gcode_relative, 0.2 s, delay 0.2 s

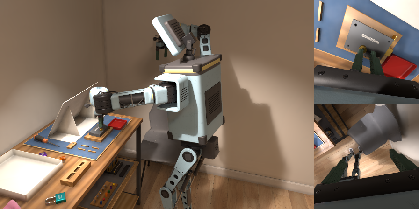R 436 -362 1259, 0 0 -100, 0 -100 0, 110. L 459 311 942, 2 1 -100, 47 -88 0, 18. Base. Camera -604 1348 1728, 48 -78 -40, -84 -54 3

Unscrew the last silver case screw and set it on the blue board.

T2 G91 G1 X1.2 Y-15.2 Z-0.7 A0.8 B0.2 C-20.6 S17.7
